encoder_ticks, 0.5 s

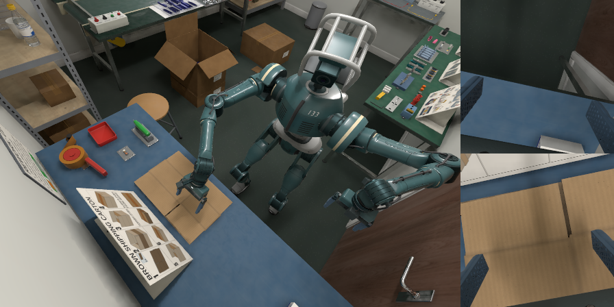R joints 85 15 -94 57 -110 64 45, 677 -102 92, 44 1 -90, 4 -100 0, 110. L joints -9 113 21 112 116 -91 29, 360 382 276, 0 0 -100, 0 100 0, 110. Torso joints 368. Base. Camera 892 208 1019, -47 -32 -82, -68 72 11
3015,2221,984,2702,797,2779,2565,110,1947,3337,2290,3325,3363,1009,2376,110,368,0,0,2048

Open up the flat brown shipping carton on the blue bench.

3016,2223,983,2706,796,2780,2568,110,1951,3334,2289,3327,3362,1006,2377,110,368,87,-67,2043
